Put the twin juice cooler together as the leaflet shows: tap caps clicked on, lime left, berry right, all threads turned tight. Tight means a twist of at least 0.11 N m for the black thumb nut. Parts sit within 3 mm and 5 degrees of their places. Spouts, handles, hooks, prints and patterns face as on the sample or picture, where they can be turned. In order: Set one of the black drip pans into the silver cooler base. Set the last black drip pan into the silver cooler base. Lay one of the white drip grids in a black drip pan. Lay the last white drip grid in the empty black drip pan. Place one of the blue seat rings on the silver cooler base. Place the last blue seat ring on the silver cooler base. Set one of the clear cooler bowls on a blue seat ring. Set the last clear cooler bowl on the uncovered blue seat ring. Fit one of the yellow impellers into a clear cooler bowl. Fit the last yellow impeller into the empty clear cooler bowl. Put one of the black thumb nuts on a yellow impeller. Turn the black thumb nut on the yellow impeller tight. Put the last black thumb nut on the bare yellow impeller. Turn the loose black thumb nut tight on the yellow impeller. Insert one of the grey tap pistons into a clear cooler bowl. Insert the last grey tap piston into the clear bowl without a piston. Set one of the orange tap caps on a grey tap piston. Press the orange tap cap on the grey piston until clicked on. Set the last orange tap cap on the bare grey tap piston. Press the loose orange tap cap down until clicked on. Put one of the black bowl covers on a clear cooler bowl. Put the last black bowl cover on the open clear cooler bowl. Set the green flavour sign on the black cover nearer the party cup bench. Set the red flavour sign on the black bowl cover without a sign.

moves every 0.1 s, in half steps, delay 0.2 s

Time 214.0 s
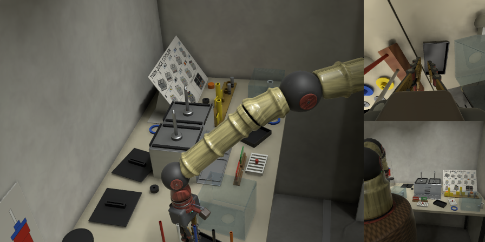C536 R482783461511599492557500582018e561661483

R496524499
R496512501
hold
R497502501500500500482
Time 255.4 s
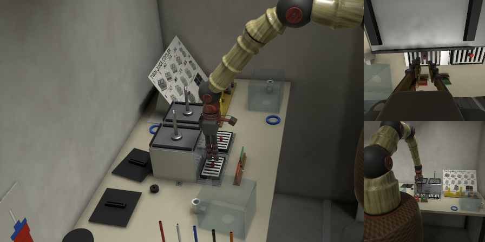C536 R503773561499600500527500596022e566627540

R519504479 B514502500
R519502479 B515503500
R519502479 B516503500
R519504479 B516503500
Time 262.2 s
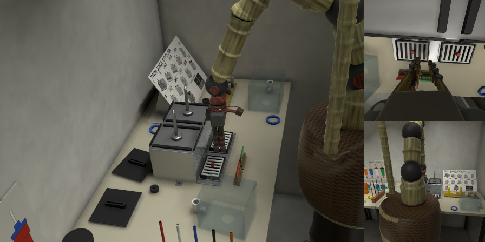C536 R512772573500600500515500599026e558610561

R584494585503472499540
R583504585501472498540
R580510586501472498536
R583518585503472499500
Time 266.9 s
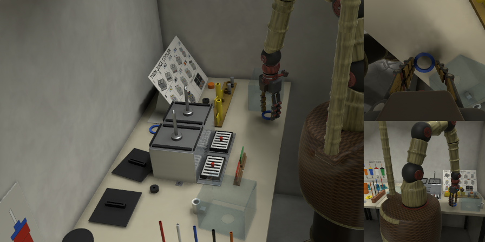C536 R568783638500600501444499583062e589616606

R416414474497506501500
R416414474497506501500
R417412476499506502500
R417412476499506502500
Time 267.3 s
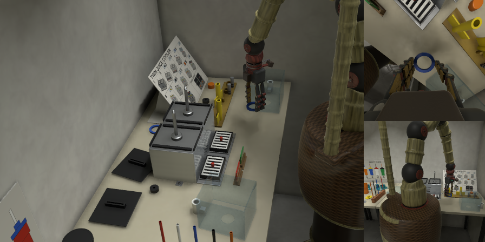C536 R548764631500600501449499586062e585606593

R416412474497508501500
R416414474497508501500
R415412476497506501500
R418412474499506502500
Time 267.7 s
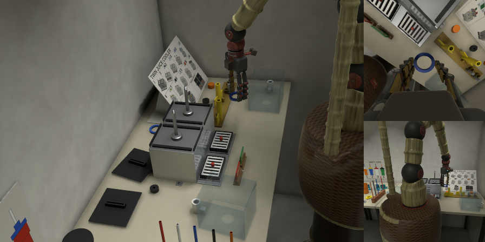C536 R530745626500600501454499589062e584598582

R418412474499506502500
R418412474497506501500
R420416475497506501500
R424430476499506502500
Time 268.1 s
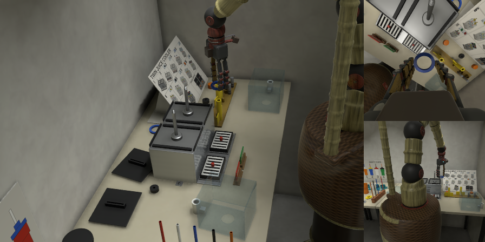C536 R511726620500600501458499591062e583594575

R426446477499506502500
R426466477499506502500
R427484477500506500500
R441500481500506500500
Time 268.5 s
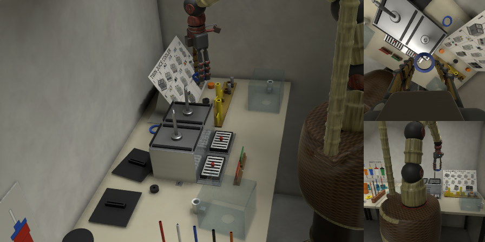C536 R493713615500600501463499593062e578594572

R459512485499504502500
R478530491
R491548495
R499568497
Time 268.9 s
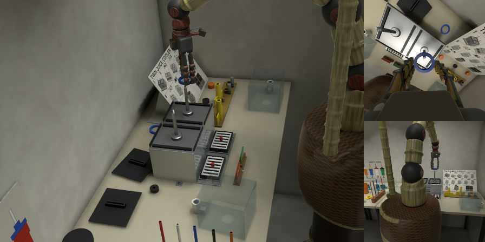C536 R481714611500600501466499594062e569598572

R501578498
R503584499
R503578499
R504562499
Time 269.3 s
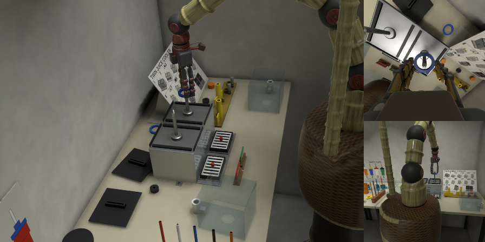C536 R480728611500600500466500594062e563604574

R504542499
R506524500
R504512499
hold
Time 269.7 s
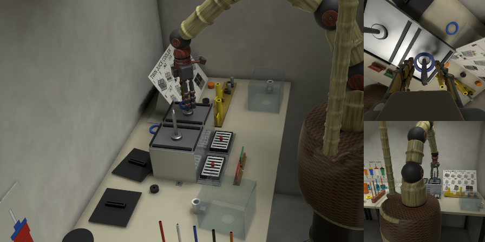C536 R480744611500600500466499594062e558610576

R503498499
hold
hold
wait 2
R504494499
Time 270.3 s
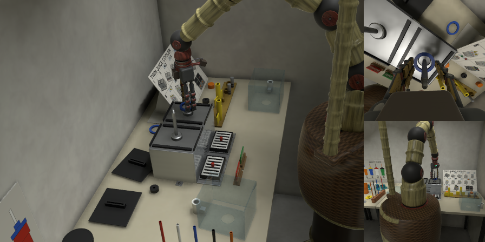C536 R480745611499600501466499594062e557611577

hold
hold
R504496501
hold
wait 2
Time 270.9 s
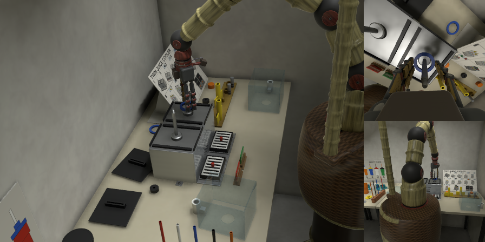C536 R480745611499600501466499594062e557611577

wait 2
R503508499
R503520499
R504526499
R504524499
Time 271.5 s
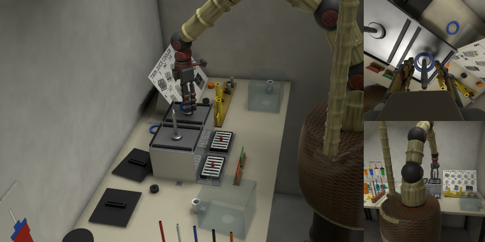C536 R480746611499600501466499594062e557611577

R504522499500502500500
R503516499
R503508499
hold
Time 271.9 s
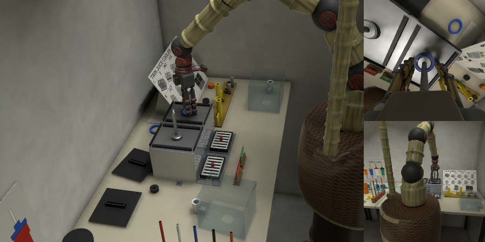C536 R480752611500600500466499594062e555614578

hold
R504498499500500500509
hold
hold
hold
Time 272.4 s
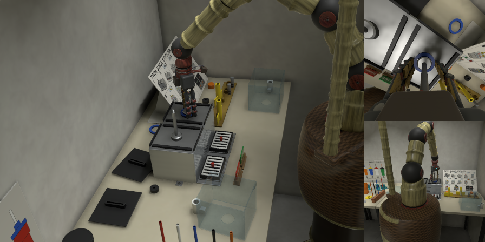C536 R480753611500600500466499594062e554615578

hold
hold
hold
hold
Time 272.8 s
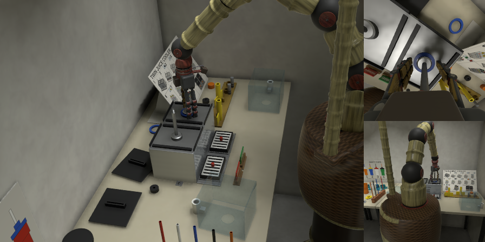C536 R480753611500600501466499594071e554615578

R503478499
R502460501500500500520
R496442499500506500500
R488438498502516501500
R469450499502530501500
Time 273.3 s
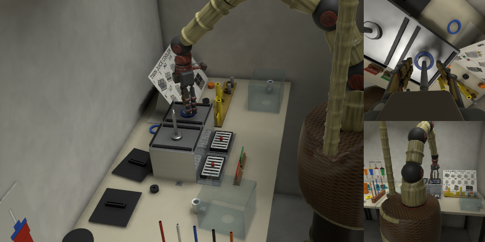C536 R480748611500600501467499594071e556613577

R452472500502546501500
R436490505504562501500
R425496512505576504500
R424500522507586504500
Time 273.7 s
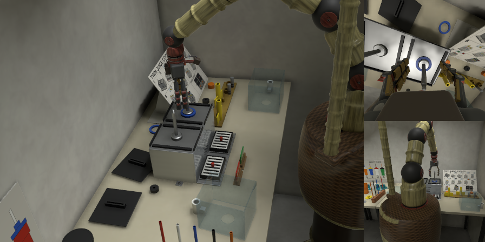C536 R471740611500600502495498600091e555612576

R427500532508592507500
R434502544508594509500
R440504552507592511500
R450506558505582510500
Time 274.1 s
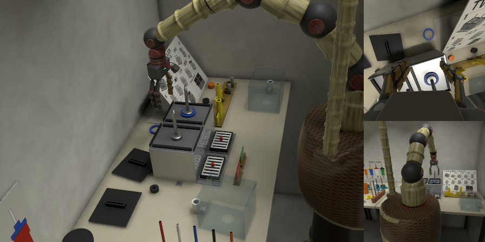C536 R454741617500600508557494582091e544623577

R462508555505572510500
R472522550505560510500
R479540540504546508500
R489562530503534505500
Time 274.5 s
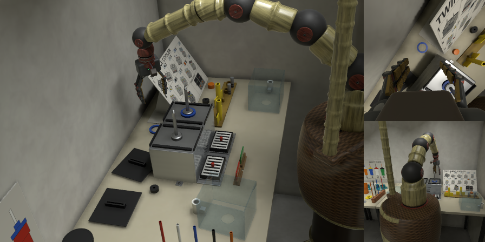C536 R444743627500599511592496540091e536636583

R493578523503524505500
R497586518503514505500
R501590511503510503500
R505594506
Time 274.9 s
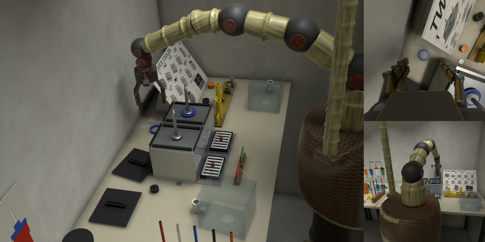C536 R439758635500599513599499511091e531649587

R506592500
R504572499
R504548499
R505526497
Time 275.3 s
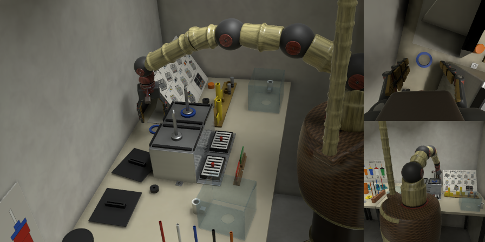C536 R439777636500599514600499507091e528663589

R505512497
R504502499
hold
hold
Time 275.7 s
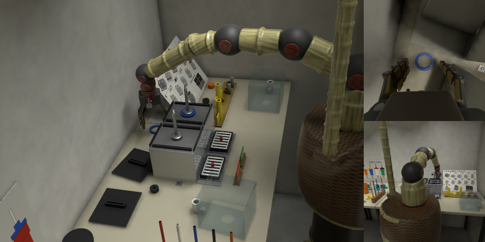C536 R439785636499599514600499508091e527668589

hold
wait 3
R503508499499500502488
R503520499
R504524499
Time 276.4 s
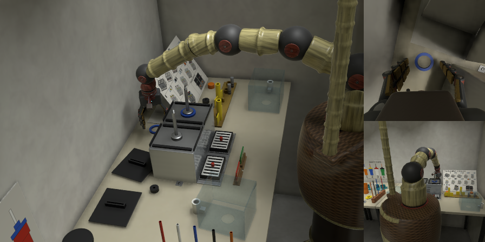C536 R439785636499599514600500508091e527668589

R504516501500500500500
R504508499
hold
hold
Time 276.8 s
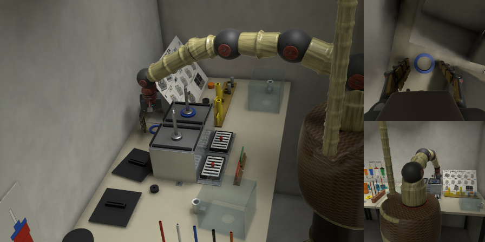C536 R439791637499599514600500508083e527673590

R505494497500500500480
R504496499
hold
R504496499
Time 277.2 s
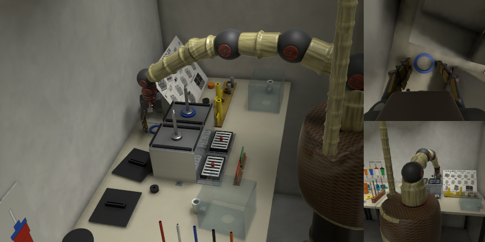C536 R439791636499599514600500508073e527673590

hold
hold
R504496499500500500496
hold
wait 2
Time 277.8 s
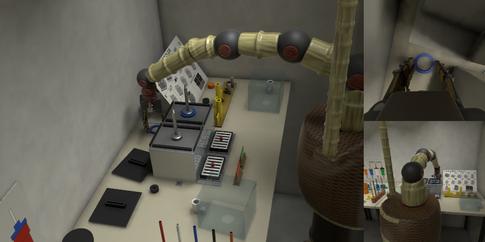C536 R439791637499599514600500508063e526673590

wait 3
R503480497
R504460493500498500500
R504436480500496500500
R506420468500494500500
R502400459500492500500
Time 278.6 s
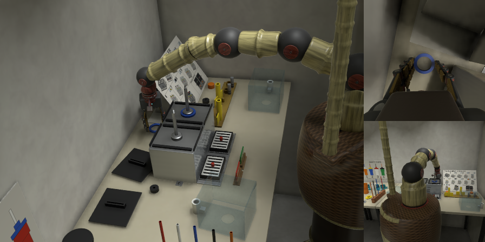C536 R439789636499599514600500508062e527670589

R502390453498490499500
R503386449498488499500
R505386449499488497500
R507392450499488497500
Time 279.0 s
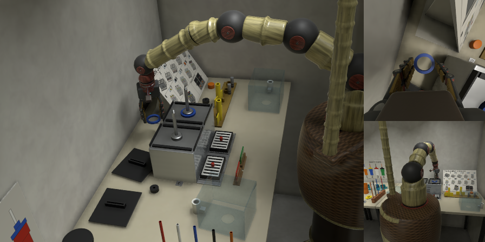C536 R439768628497599514599500514062e530652584

R511400445500488500500
R523408434500484500500
R533412422499480497500
R543416417499478497500
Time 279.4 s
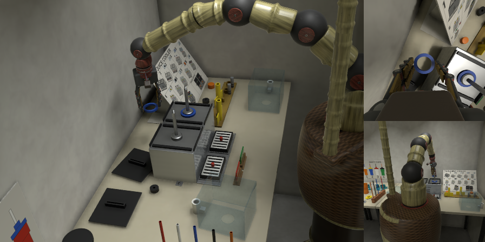C536 R440748618497599514597500523062e536634576

R549418417498478499500
R554420421498478499500
R556422423499478497500
R554430427499478497500
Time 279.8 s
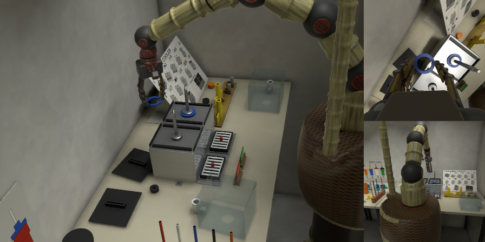C536 R448728599494599513592501539062e547616566

R551444430499480497500
R548464433499482497500
R545482437501482498500
R538498447500484500500
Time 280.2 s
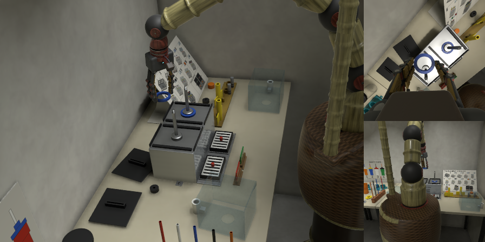C536 R460713583492599512585500553062e561602558

R528512463498490499500
R517532478498494499500
R510550488
R506568495500498500500
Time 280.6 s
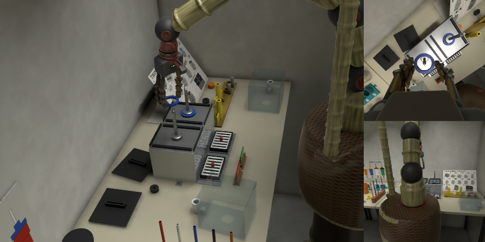C536 R467713571491599511578500562062e567597553

R505578497
R504580499
R504576499
R504560499
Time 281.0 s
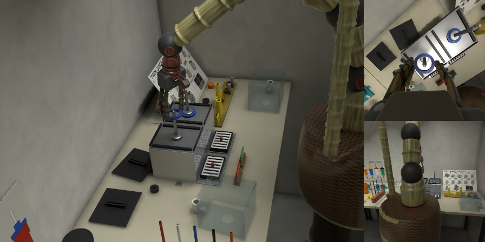C536 R468728570492599511577499564062e562602553

R504542499
R504524499
R504512499
hold
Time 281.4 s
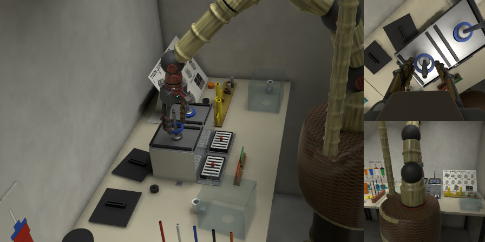C536 R468741570492599511577499564062e557608553

hold
hold
hold
hold
hold
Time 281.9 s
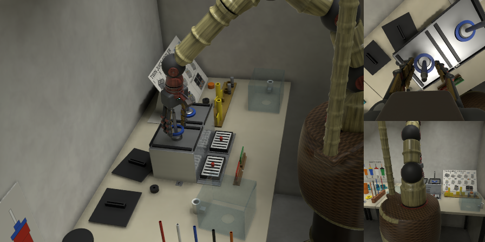C536 R468744570491599511577500564062e556608554

R502508501
R504520501
R504526501
R503524499
R503520499
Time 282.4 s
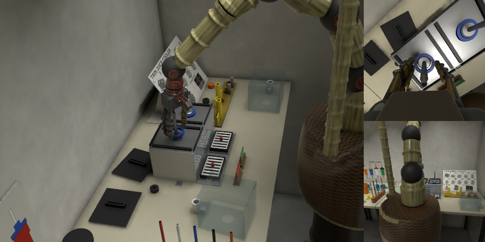C536 R469748570492599511577500564062e555610554

R504514499
R504506499
hold
hold
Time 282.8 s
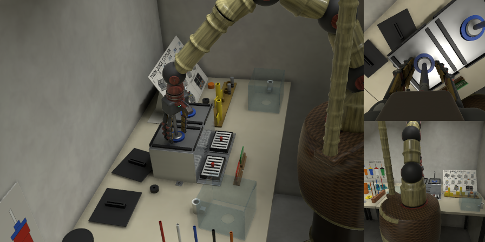C536 R468752570491599511577500564062e552612554

R502498501500500500510
R502498501500500500509
hold
hold
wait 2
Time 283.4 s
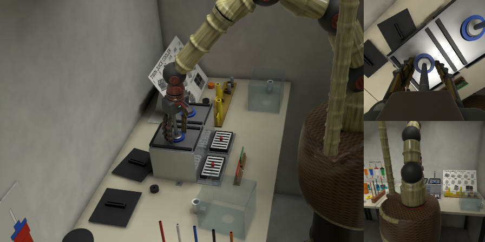C536 R468753570491599511577500564063e552613554

hold
hold
R504478499
R504458499
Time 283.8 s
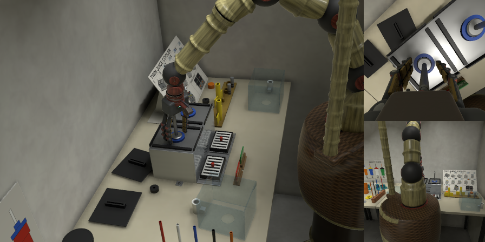C536 R468753570491599511577500564071e552613554

R503430499
R503406499
R503388499
R503382499500500500479
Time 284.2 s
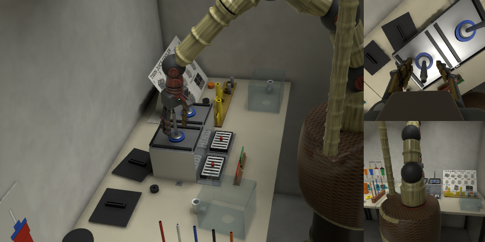C536 R468742570491599511577500564071e556609554

R503392497500502500500
R505410491499506497500
R507438483499508497500
R508462475498510499500
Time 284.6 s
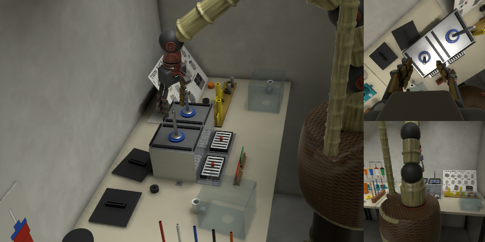C536 R469719570491599511578500563069e566599552

R516490463496518501500
R522512448496526501500
R530534432496532501500
R534550418494538500500
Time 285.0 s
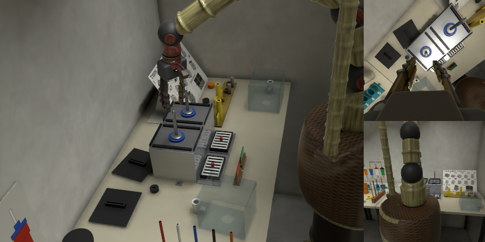C536 R471713563492599510584502554050e570596550

R537560409492544500500
R538564405492546500500
R539564403492546500500
R539564403492546500500
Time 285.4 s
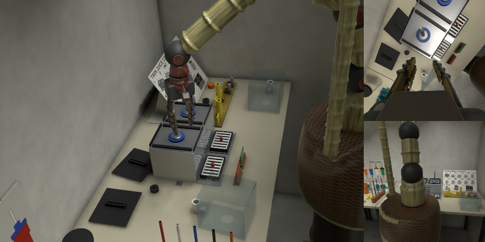C536 R477724547494600508595503530050e569597544

R539562403492548500500
R538562405492546498500
R536558411492544498500
R531550420494538498500
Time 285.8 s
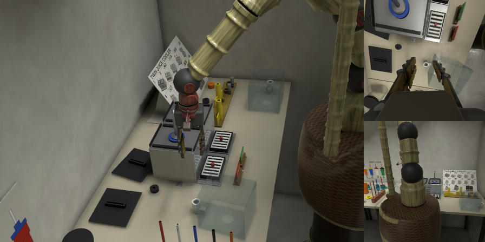C536 R485740523498600504599503490050e566601536

R523536440496528499500
R517524459496520499500
R511512478496512501500
R507506490497506501500
